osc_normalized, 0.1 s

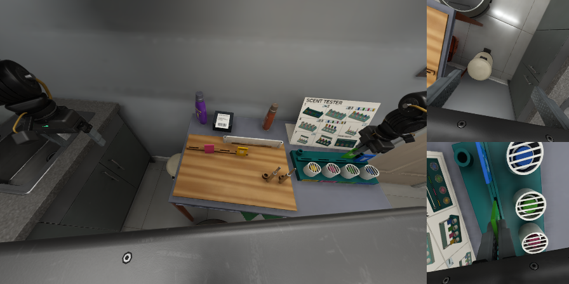R 419 -701 140, 0 0 -100, -99 13 0, 4. L 415 395 337, 0 0 -100, 4 100 0, 110. Base. Camera 122 -5 712, 57 -4 -82, -8 -100 0

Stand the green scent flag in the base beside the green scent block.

[0.000, 0.003, -0.022, 0.000, 0.000, 0.000, 1.00, 0.000, 0.000, 0.000, 0.000, 0.000, 0.000, -1.00, 0.000, 0.000, 0.000]
